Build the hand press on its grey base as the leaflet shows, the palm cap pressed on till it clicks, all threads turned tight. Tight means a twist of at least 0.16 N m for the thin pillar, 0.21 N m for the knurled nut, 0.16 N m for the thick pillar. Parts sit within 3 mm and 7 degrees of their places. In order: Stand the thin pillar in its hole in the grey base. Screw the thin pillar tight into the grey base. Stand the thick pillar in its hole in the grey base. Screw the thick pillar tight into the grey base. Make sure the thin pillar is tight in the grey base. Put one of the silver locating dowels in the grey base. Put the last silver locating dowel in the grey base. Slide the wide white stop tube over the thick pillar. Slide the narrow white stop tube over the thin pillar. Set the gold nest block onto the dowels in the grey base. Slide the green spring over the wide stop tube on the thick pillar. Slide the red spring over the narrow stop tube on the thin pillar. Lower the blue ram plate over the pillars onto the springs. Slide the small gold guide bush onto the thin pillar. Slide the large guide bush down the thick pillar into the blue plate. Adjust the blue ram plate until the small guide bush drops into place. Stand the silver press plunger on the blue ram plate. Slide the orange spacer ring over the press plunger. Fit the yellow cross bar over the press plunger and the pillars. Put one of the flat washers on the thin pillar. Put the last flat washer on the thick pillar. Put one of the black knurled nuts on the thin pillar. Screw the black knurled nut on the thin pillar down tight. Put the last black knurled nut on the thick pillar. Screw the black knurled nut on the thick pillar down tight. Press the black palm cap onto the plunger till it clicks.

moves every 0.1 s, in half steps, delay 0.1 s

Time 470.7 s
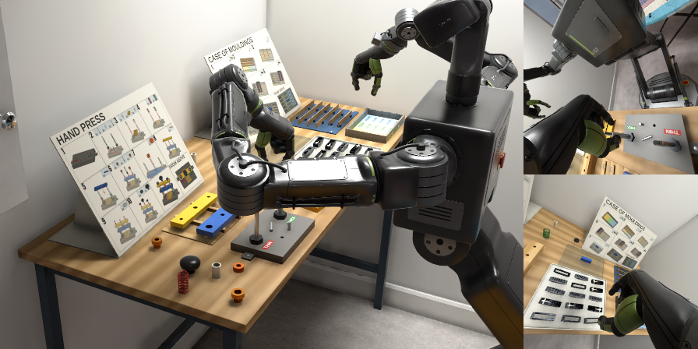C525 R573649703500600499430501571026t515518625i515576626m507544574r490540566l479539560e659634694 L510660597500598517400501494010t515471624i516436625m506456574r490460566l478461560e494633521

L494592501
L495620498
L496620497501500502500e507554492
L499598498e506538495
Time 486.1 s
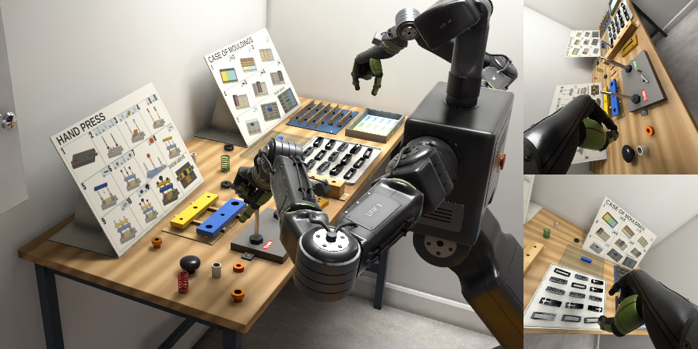C525 R573648703500600499430501571026t515518625i515576626m507544574r490540566l479539560e659634695 L492672559460591498510502401000t514461624i517450625m507456568r490458560l478460554e525637463

L460480466508426479500m500500502r500501502l500500502
L458480467508426480500m500500502
L458482467511426481500t501495498i501504498m500501500
L459480464515426484500m500500499r500499499l500500499
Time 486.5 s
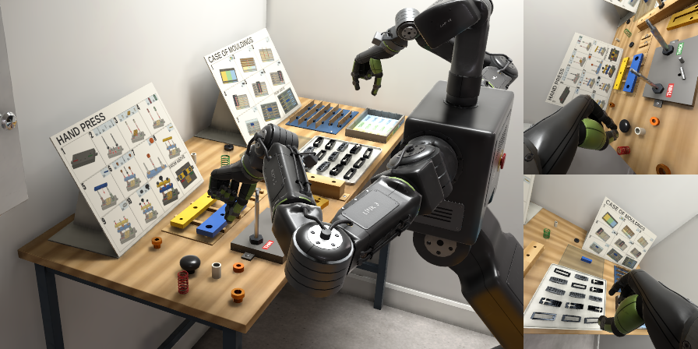C525 R573648703500600499430500571026t515518625i515576626m507544574r490540566l479539560e659634694 L484668552480597487561502420000t515460624i517448626m507456570r490459562l478460556e522637466

L460480463518426487500i501504499
L460480463519428489500
L462482463520430491500i500504499m500500499
L467484467516438492500
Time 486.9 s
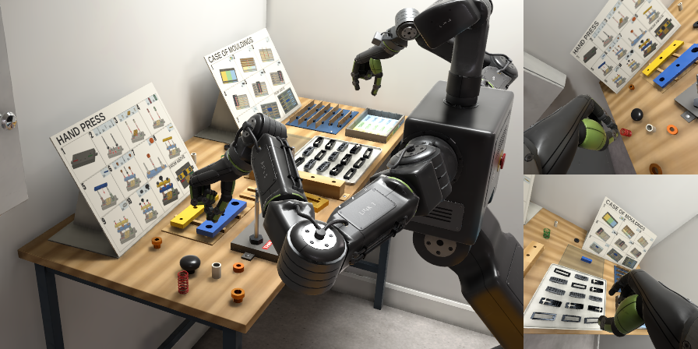C525 R573648703500600499430501571026t515518625i515576626m507544574r490540566l479539560e659634694 L476664544495600493593502463000t515459624i518448626m507456569r490459561l478460555e520637467

L475488474513452494500
L487494486507474497500
hold
L500498500t501496499i501502499
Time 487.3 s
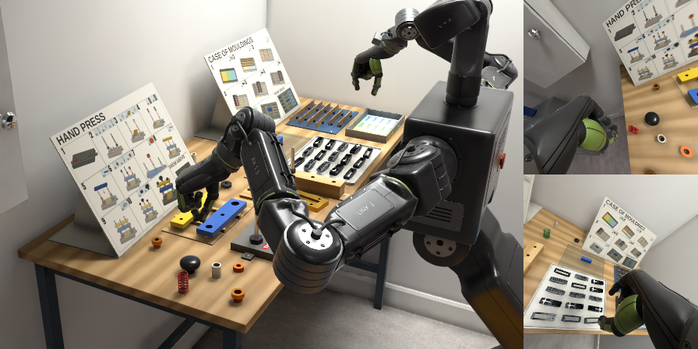C525 R573648703500600499430501571026t515518625i515576626m507544574r490540566l479539560e659634694 L472662540500600501600500492000t515460624i517449625m507456568r490459561l478460555e519637468

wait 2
Lt500497499i500499500m500500501
Lr500501501l501500501
Lm500500502 B500499500
B497493500
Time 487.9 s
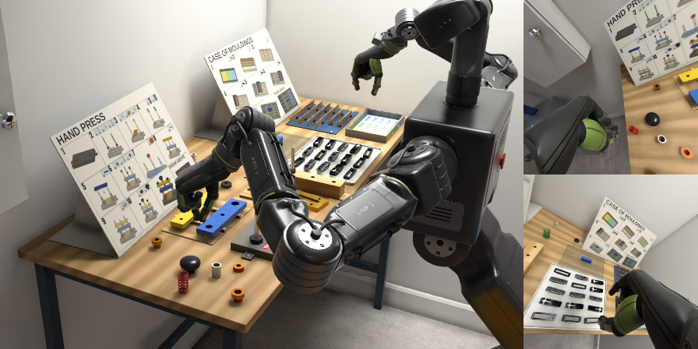C525 R573648703500600499430501571026t515518625i515576626m507544574r490540566l479539560e659634695 L472662540500600501600500492000t514461624i518450625m507456569r490459562l479460556e519637468

B492482500
B487469500
L510492506498500501500 B483458499
B480450499
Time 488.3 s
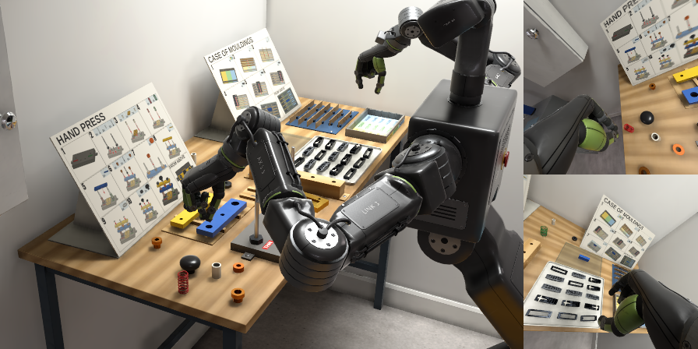C525 R579648709500600500430500571026t515518625i515576626m507544574r490540566l479539560e669634703 L478663546500600501600500492000t514461624i518450625m507456570r490459562l479460556e528637477

Lt500497498 B478444499
B476441499
Lt500496498i500499500 B476441499
Lm500500499 B477444499
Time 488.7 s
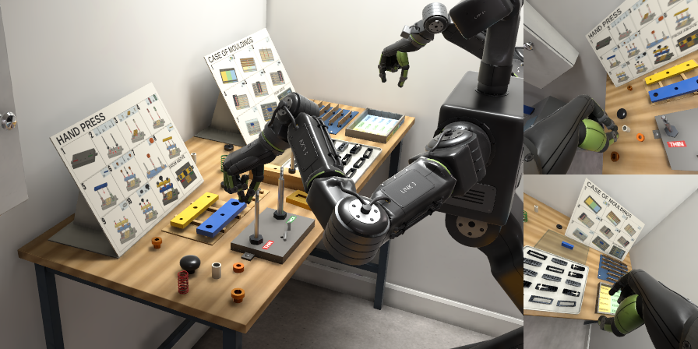C525 R600649727500600499430501571026t515518625i515576626m507544574r490540566l479539560e688634721 L498662565500600500600500491000t514462623i518451625m507456570r490459562l479460556e548637495

Lr499499499l500500499 B479449499
Li500499500m500500498 B482457499
B486467500
Lr500500499 B491478500
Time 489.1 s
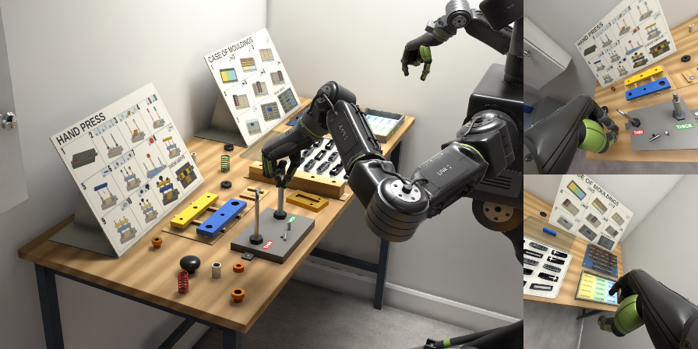C525 R618649743500600499430501572026t515518625i515576626m507544574r490540566l479539560e704634734 L515662581500600500600500491000t514462623i518451625m507456569r490459561l479460555e563637508

B496490500
hold
hold
hold
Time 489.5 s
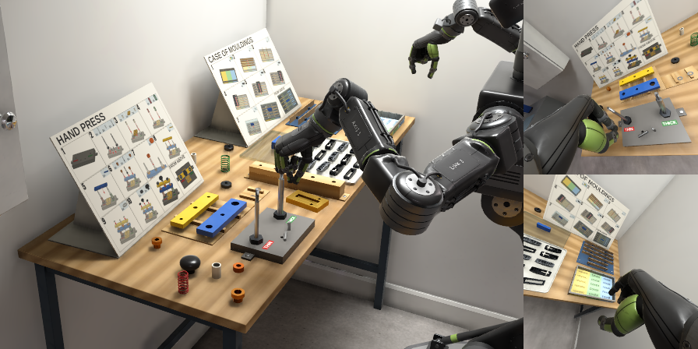C525 R620648745500600499430500572026t515518625i515576626m507544574r490540566l479539560e706634736 L518662582500600500600500491000t514462623i518451625m507456568r490459561l479460555e565637510

hold
hold
hold
hold
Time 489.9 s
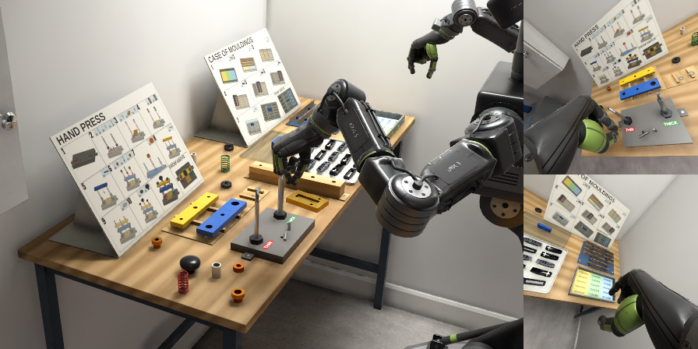C525 R620649745500600499430501572026t515518625i515576626m507544574r490540566l479539560e706634736 L518662583500600500600500491000t514462623i518451625m507456568r490459561l479460555e565637510

L499500498
hold
Lt500499499i501498500
Lt500501500i500491502
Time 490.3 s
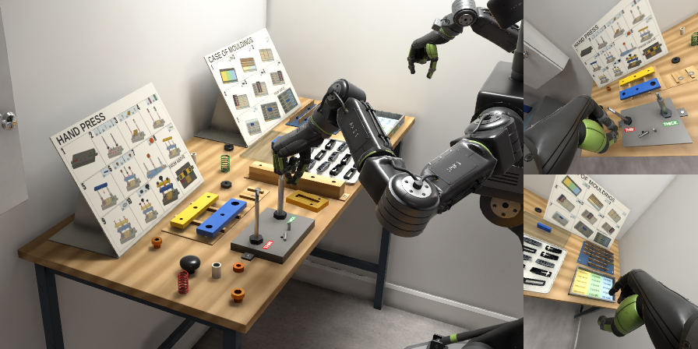C525 R620648745500600499430501572026t515518625i515576626m507544574r490540566l479539560e706634736 L518662583500600500600500491000t514462623i518451625m507456568r490459561l479460555e565637510

Lt500515503i499473504m500500502r500500501
Lt498538502i498453501m500500504r500500502l500500501
Lt500548499i497454498m500500505r500501504l500500502
Lt501537496i498464494m500500504r500501504l500501504
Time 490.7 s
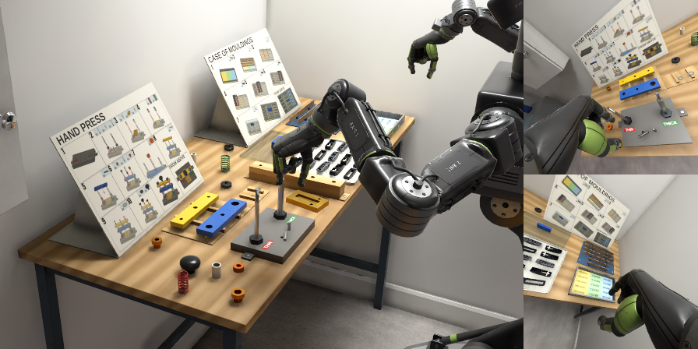C525 R620648745500600499430501572026t515518625i515576626m507544574r490540566l479539560e706634736 L518662583500600500600500491045t513494626i517413628m507456572r490459563l478460556e565637510

hold
Lt501507498r500500502l500500502
hold
Li500497499
Lt501499500i500498499l501500500
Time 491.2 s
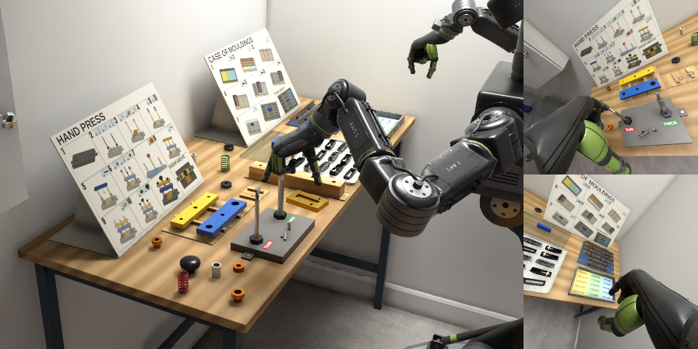C525 R620648745500600499430501572026t515518625i515576626m507544574r490540566l479539560e706634736 L518662583500600500600500491073t515514622i516396624m507456574r490460566l478461559e565637510

hold
L498506501t500484502i499511502
L497520504500502500500t499482500i499518498
L495532504500504500500t500483496i500517496
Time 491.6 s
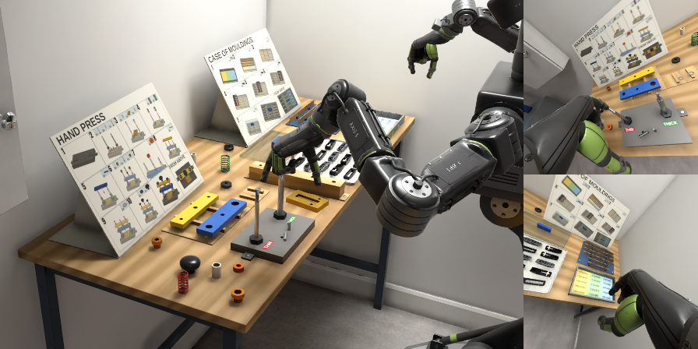C525 R620648745500600499430501572026t515518625i515576626m507544574r490540566l479539560e706634736 L518663583500600500600500491062t515506624i515400625m507456574r490460566l479461559e565638510

L495538504500506500500t500487489i500514488
L495542504t501488484i501512485
L497550504500504500500t501489487i501511488
L499556503t501487492i501510494
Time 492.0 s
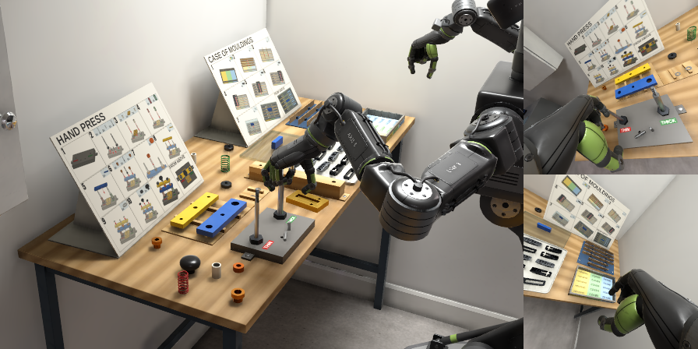C525 R620648745500600499430501572026t515518625i515576626m507544574r490540566l479539560e706634736 L517672584500600500599500487032t516486611i516422611m507456574r490460566l479461559e567640509

L498556501i501509499
L498556501t501489499i501510500
L498556501t501493500i501505500
L498554501i501504500
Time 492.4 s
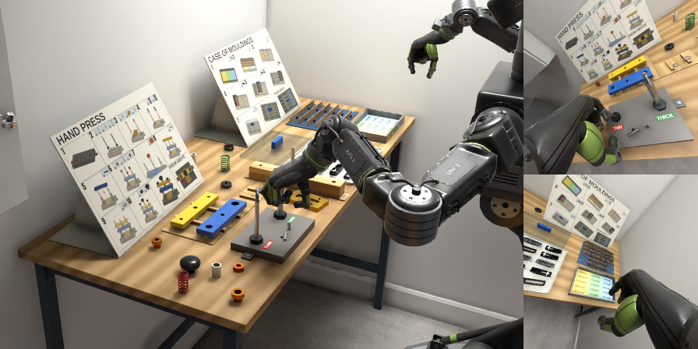C525 R620648745500600499430501572026t515518625i515576626m507544574r490540566l479539560e706634736 L517684585501600500599499486013t517473606i517434608m507456574r490460566l479461559e568642509

L499548498t499506500i500503499r500500499
L499540498t500504500i500502500r500500499
L500532500499500503500t500499500r500499500
L500522500t501497500r500500501
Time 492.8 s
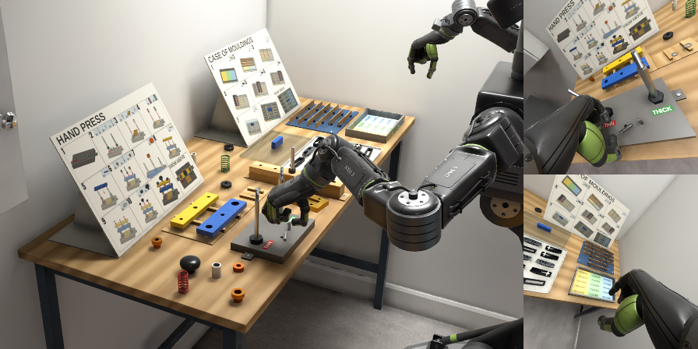C525 R620648745500600499430501572026t515518625i515576626m507544574r490540566l479539560e706634736 L517694584501600500599500486013t517475606i518436607m507456574r490460566l479461559e568644509

L500514500t500496500
L500510500t500499499i500502499m500500499r500500499
L500506500t500498500i499500500m499500500r500500499
L500502500t500499499i500502499
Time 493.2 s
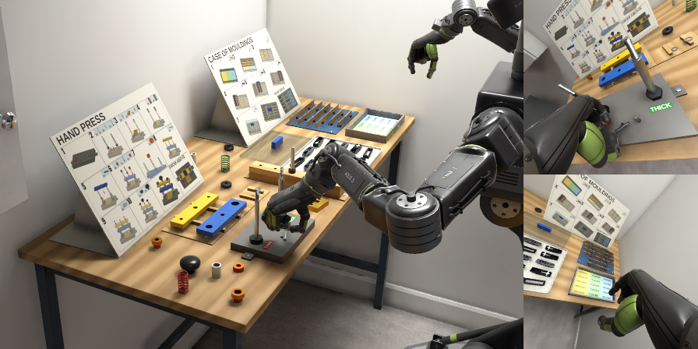C525 R620648745500600499430501572026t515518625i515576626m507544574r490540566l479539560e706634736 L517698585500600500599500486009t517471606i518437607m507456573r490460566l479461559e568645509

L500500500t500499500i500499500m500500501
hold
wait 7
L501502502
L501506502
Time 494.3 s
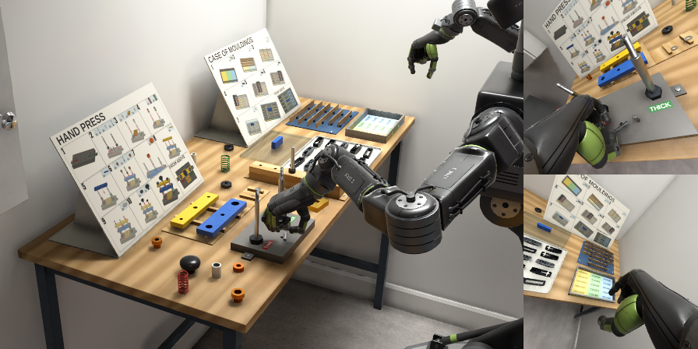C525 R620648745500600499430501572026t515518625i515576626m507544574r490540566l479539560e706634736 L517698585500600500599500486008t517469606i518436607m506456574r490460566l479461559e568645509

L501510502
L501510502
L502510499
L500510500499500498500
